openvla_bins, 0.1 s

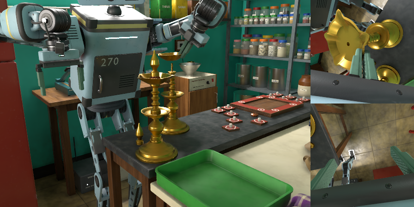R -294 -47 891, 3 96 26, -82 17 -55, 110. L 111 -202 1150, -42 71 57, 67 67 -33, 4. Base. Camera 449, -2 -96 -26

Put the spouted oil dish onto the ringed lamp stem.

128 128 128 128 128 128 255 128 130 128 128 127 130 1 128 128 128
